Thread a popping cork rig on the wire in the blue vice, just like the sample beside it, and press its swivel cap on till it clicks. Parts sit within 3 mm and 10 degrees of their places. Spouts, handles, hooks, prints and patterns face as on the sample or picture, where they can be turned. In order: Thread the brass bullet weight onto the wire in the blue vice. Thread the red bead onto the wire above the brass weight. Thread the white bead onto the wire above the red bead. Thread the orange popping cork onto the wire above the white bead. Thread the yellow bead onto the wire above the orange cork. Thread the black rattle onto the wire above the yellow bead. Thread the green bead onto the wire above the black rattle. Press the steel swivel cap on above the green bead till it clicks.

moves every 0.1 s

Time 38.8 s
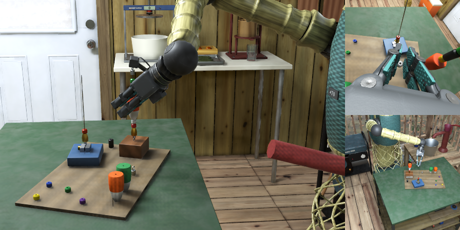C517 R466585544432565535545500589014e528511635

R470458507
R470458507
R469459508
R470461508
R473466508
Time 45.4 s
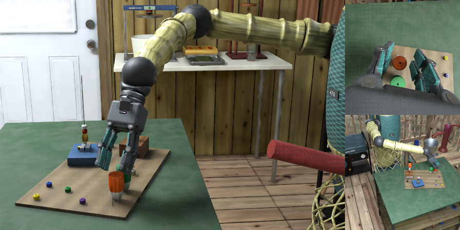C517 R467607489477580444407500538048e520540632

R500521500
R500512500
R500504500
hold
R501500500500500500487
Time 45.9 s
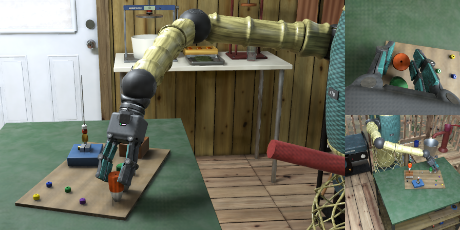C517 R467613489477580444408500538045e520543632

hold
hold
hold
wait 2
R500488500
R499475500500501500500
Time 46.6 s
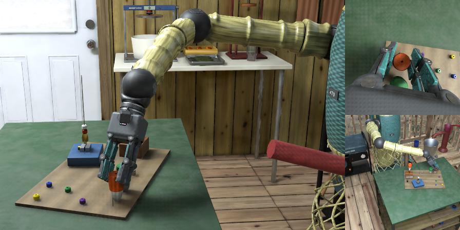C517 R467612489477580444408500538036e520542632

R493461503500504500500
R486454506500508500500
R478455510501513500500
R471459512501517500500
R469461514500519500500
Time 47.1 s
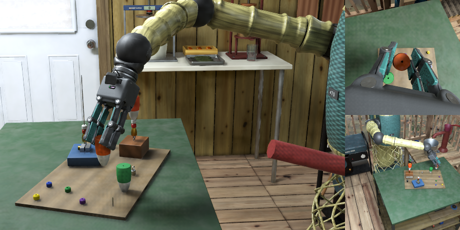C517 R458589493467580450416500555036e523527632

R470461515500520500500
R472461517500520501500
R473463518501519501500
R475465519501519501500
R476466521500519500500
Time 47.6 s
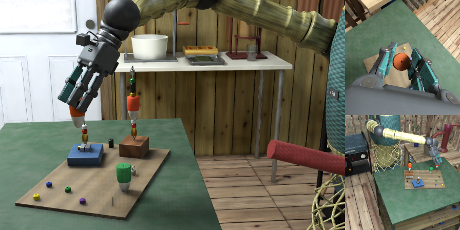C517 R443569503452580465441500581036e527513628

R480467523500519500500
R483470525500519501500
R488474527501519501500
R493479528501517500500
R497485527500515500500
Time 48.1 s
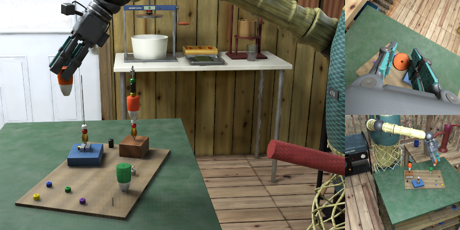C517 R434553517442580483473500596036e532502628

R500490527500513500500
R502491532501515500500
R502490538501517500500
R500491542500518500500
R498492543500519500500
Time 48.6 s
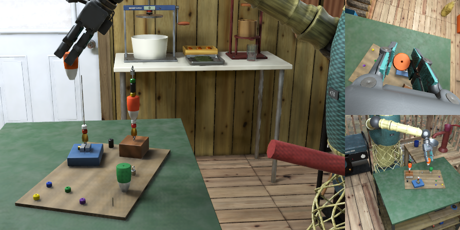C517 R435548536440580501502501600036e536494635

R497494543501520499500
R497495540501519499500
R497497534501516500500
R497498526500512500500
R498499514500506500500
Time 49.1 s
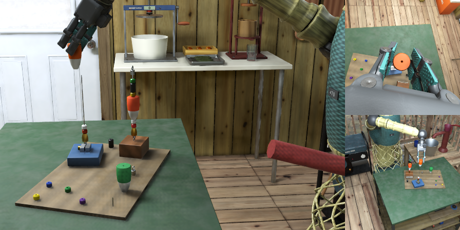C517 R433546556443580520533501594036e538490640

R500500504
hold
hold
R506502494
R512505488
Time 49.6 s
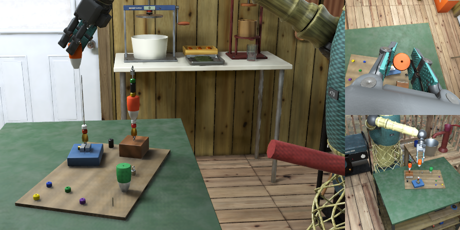C517 R434546557444580520535500594036e539490640

R512507488
R507509492
R503512497
R501516500
R500525500
